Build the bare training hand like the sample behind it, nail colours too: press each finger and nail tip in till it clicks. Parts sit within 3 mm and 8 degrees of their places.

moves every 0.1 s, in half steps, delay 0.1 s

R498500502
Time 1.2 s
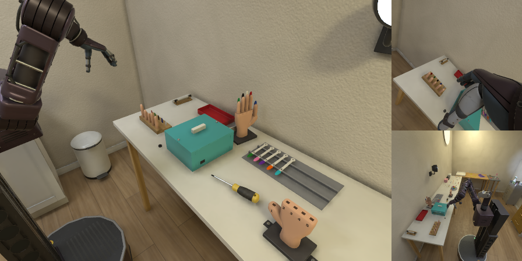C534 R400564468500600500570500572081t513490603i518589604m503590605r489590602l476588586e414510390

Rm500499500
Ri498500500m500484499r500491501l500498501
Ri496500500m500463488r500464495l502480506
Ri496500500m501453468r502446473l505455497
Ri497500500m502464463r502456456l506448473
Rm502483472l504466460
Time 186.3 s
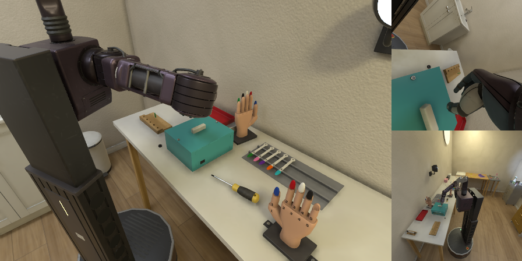C534 R478614456518592536412499548013t512521604i513558606m505536562r492534555l482532550e497551370

R439528592500454500500
R437528591500454500500
R438528589501456498500
R438530589503456499500
R440532590500456500500
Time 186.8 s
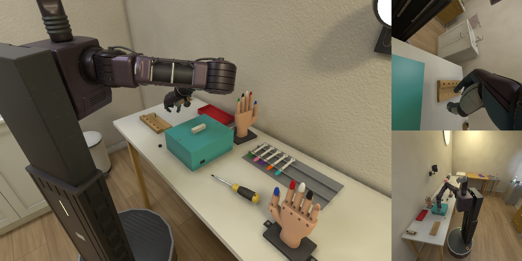C534 R462622481503592540400499508013t512521604i513558606m505536562r492534555l482532550e509556409

R441530589500456500500
R439532588501456498500
R439532588503456499500e463530632
R441532589503456499500e451534626
R440534590501456498500
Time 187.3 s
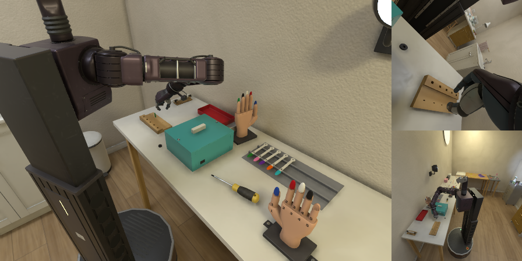C534 R445632507485592537407500464013t512521604i513558606m505536562r492534555l482532550e502564444

R440536586500458500500
R446536580500460500500
R456532565503468499500
R467530548503478499500
R482524525501488498500
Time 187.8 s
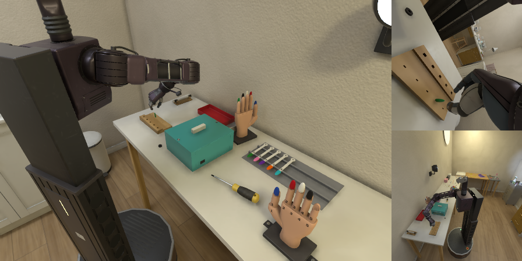C534 R433641524474591531421499438013t512521604i513558606m505536562r492534555l482532550e482574468

R494518508
hold
hold
R498500499
hold
hold
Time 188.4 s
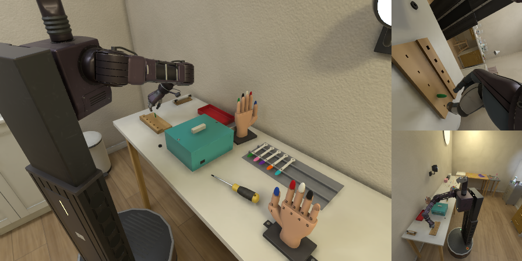C534 R433642524475591531422500438013t512521604i513558606m505536562r492534555l482532550e479576470

hold
R496500498
R496500495
hold
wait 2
R498516499t500504500i500494500
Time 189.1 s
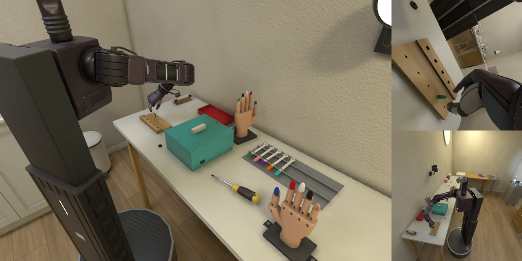C534 R433642524475591531422500438013t512521604i513558606m505536562r492534555l482532550e480576469

R498532499
R498532499t500504500i500494499
R498520499t500504500i500493499
R498510499i500494500
Rt500504500
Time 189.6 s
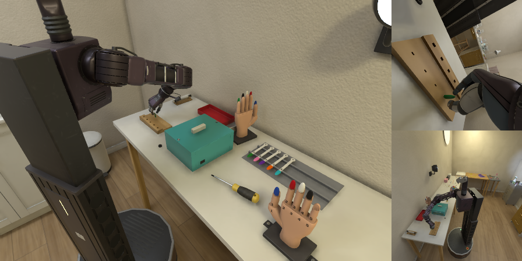C534 R433649524474592531422499438004t512526604i513550605m505536562r492534555l482532550e477579470

Rt500504500i500496500
Rt500504500i501495499
Rt500504500
Rt500504500
R498496499t500502499
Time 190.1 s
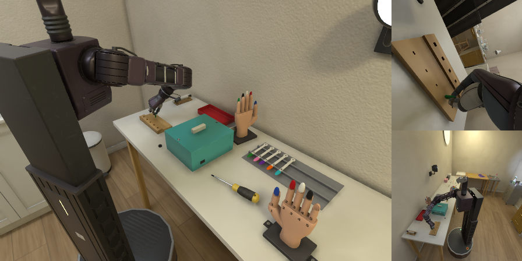C534 R433649524475591531422500438000t513531605i514544605m505536562r492534555l482532550e477579470

R498490499t501506498i501493498m500500498r500500499l500501498
R498480499i501493497m500500497r500500497l500500498
R503462490500504500500t501507498i501492497
R513446480500510500500m500500497l500500498
R533438459500520500500i501494498m500500497r500500498
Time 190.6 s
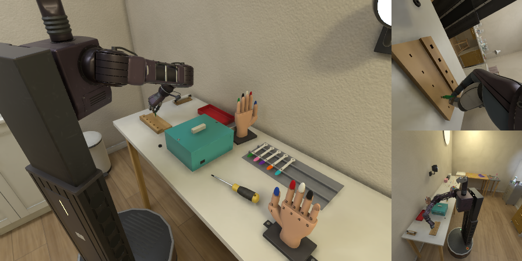C534 R434643522475592532421500439000t513532604i514543605m505536560r492534553l482533548e483575467

R549438438500530500500r500500498l501501498
R559442425500538500500i501493498m500500497r500500498l501501498
R560446421500540500500
R557452419499540502500r500501498l500500498
R558454418499540502500m500501498
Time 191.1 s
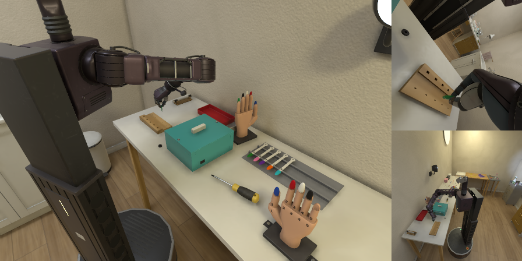C534 R449628506487591538406501466000t513532604i514543605m505537555r492534550l483534545e504563441

R561458417500540500500
R562460418500540500500
R560462419500542500500
R560464419497542501500
R562462415497542501500
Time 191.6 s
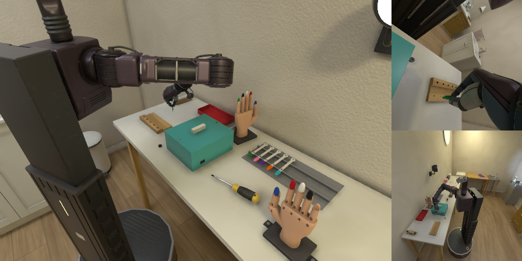C534 R467616482503591541400500508000t513532604i514543605m505538554r492535549l482534544e509554406

R562464415500542500500
R559466416500542500500
R559466416498542499500
R559468416498542499500e430496381
R561468417500542500500e424500391
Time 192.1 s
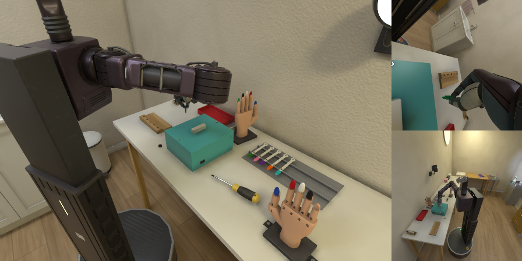C534 R483608461517591537409500541000t513532604i514543605m505538554r492535549l482534544e497550371

R562470415500542500500e419500402
R561470412498544499500e415502413
R557472415498544499500
R559472416499544502500
R560472414500544500500
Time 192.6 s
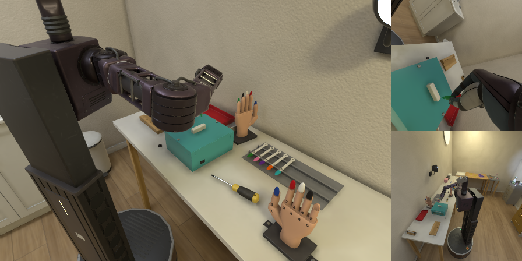C534 R499600437530591528432500574000t513532604i514543605m505538554r492535549l482534544e475550349

R560474414498544499500e432498461
R557474415498544499500e441500471
R558476413498542499500e450494475
R558476413498542499500e456492481
R558476413500544500500e463492485
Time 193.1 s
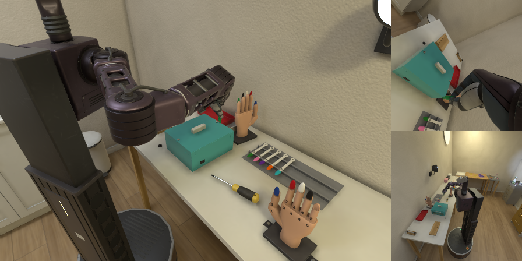C534 R515593413538591514466500594000t513532604i514543605m505538554r492535549l482534544e459549341

R556478412500546500500e467490489
R556480412498544499500
R557482410498544499500
R557482410498544499500
R555484409500546500500e494488499
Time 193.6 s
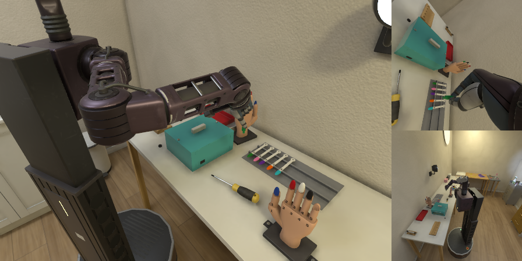C534 R531588388540592498506499600000t513532604i514543605m505538554r492535549l482534544e454545339

R555486411498544499500e504492502
R554488409498544499500e512490504
R554490409498544499500e520488506
R554494409498544499500e523490508
R554500409498546499500e527494510
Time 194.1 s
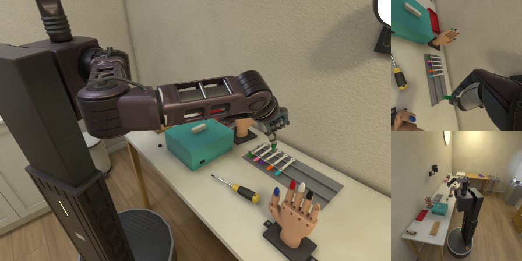C534 R547584360535592481549499587000t513532604i514543605m505538554r492535549l482534544e456543340

R554508409498544499500
R553516410498544499500
R547532421498538499500
R536548438498532499500
R523556462498520499500
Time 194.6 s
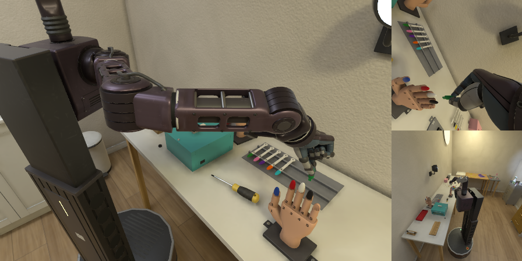C534 R558590338527592471575499566000t513532604i514543605m505538554r492535549l482534544e466545344

R509554487
R502540501
R500522504
R500510504
hold
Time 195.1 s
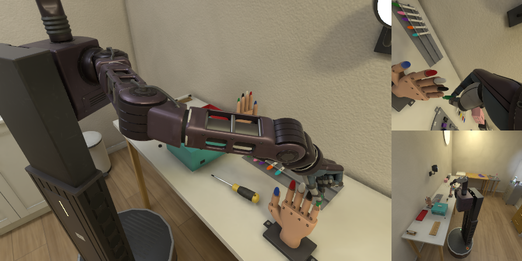C534 R560600334525592469579499562000t513532604i514543605m505538554r492535549l482534544e468549345

hold
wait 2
R497498505
R498498508
R499498506500502500500
hold
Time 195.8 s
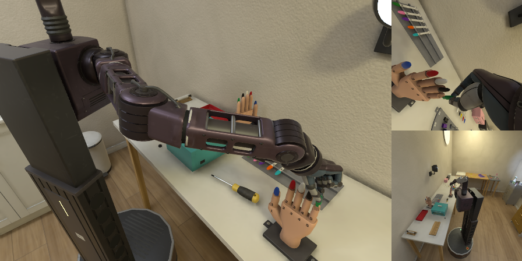C534 R560600335525592469579499561000t513532604i514543605m505538554r492535549l482534544e468549345

hold
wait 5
R502508505498504504500
R505516507499510506500
R503516506
R502512505
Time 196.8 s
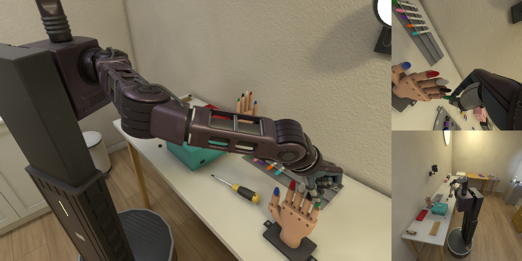C534 R561603335521592467582502558000t513532604i514543605m505538554r492535549l482534544e470548346

R498508504
R498506504
hold
hold
hold
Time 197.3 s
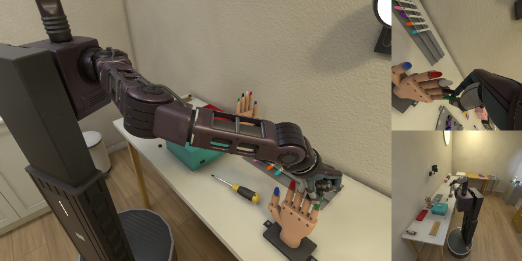C534 R561604335521592467582502558000t512532604i514543605m505538554r492535549l482534544e470549346

R498504504500510500500t502511496i502489495r499501499l500501500
R499506502500522500500t503515494i503485493e504488502
R501508503500526500500i503485493l500501499
R501510503500526500500t503516494i503484493m500500499r500501499
R501512503
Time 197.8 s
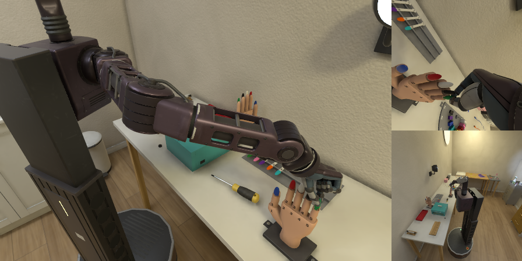C534 R561605335516592465589501545000t512533604i514543605m505538554r491536548l482535544e471544347

R500514500499506502500t504515494
R500510500
hold
hold
R499502502
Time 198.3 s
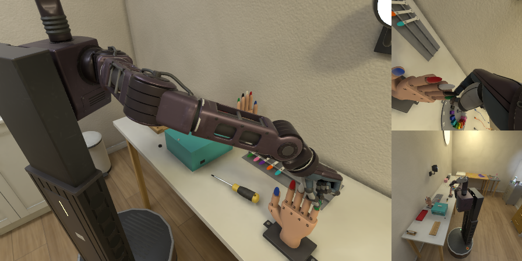C534 R561606335514592464591502541000t511533604i514542605m505538553r492536547l482535543e472544348

R498498504
R498496504t505516494i503485493r500500499
hold
R498496504
hold
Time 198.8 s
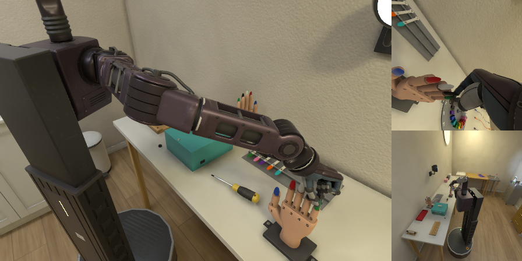C534 R561606335514592464591502541000t512532604i514542605m505538553r492536547l482535543e472543347

hold
R498498504t503513495i502489495
Rt501504499i501496499
R498496504t500499500i500501500
R498488504t500497500i500503500
R495476504t500495500i499505500
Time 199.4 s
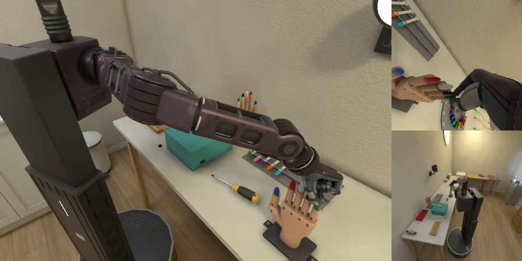C534 R561605335514592464591502541000t512530605i514543605m505538553r492536547l482535543e472542347

R492464502504498502500t501483499i498523499m500499504r500499504l500499501
R477446501519488508500t501473500i499538496m500499506r500499503l500498505
R460434499533480515500t500466499i499539497m500499507r500498506l500499504
R451430499540474519500t500473499i500529498m500500505r500500503
R450432500539472521500m500500504r500500503l500500501
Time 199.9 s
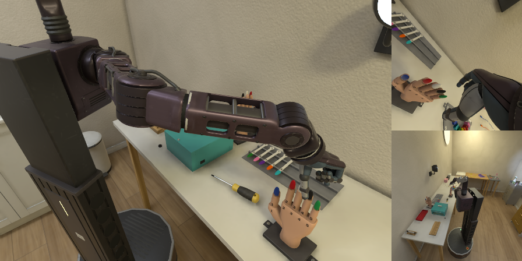C534 R554591335508598484586501552053t512495604i512585604m505536560r492534552l482533547e468543345

R464450503529478518500r500500502l500500501
R477470506518486512500l500500501
Ri500499500l501500501
R494494503504498502500r500500501l501500501
Rl500500501
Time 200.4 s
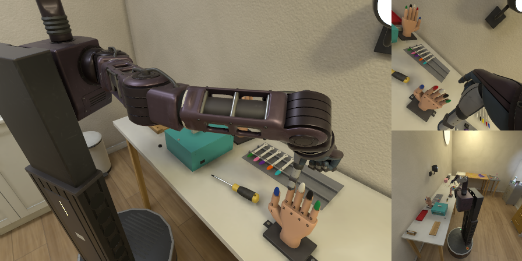C534 R548584335500600500579500562060t513489603i513589604m505536562r492534554l482533549e471542347

Rl500500501
Rr500499501l500500501
R500500504
hold
hold
hold
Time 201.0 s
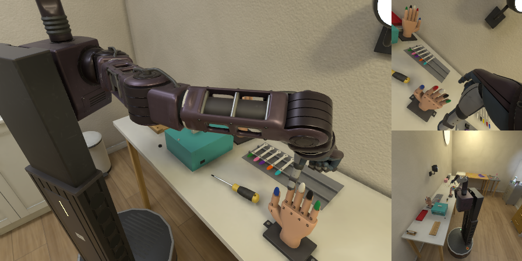C534 R549584335500600500579500562061t513489603i513589604m505536562r492533556l482533550e472542348

hold
hold
hold
hold
hold
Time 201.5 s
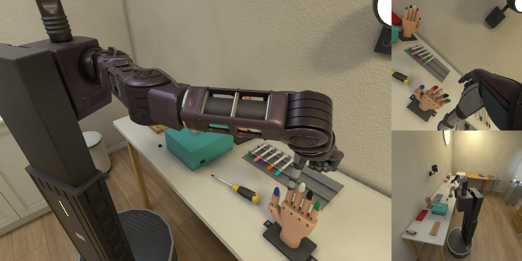C534 R549584335500600500579500562061t513489603i513589604m505536562r492533556l482533550e472542348

hold
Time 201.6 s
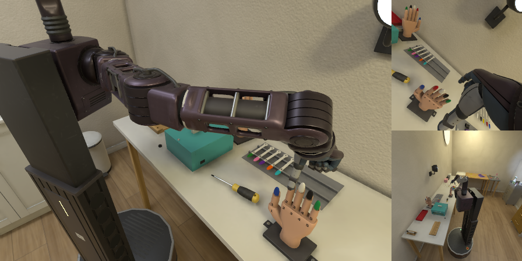C534 R549584335500600500579500562061t513489603i513589604m505536562r492533556l482533550e472542348

hold
hold
hold
hold
hold
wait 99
done
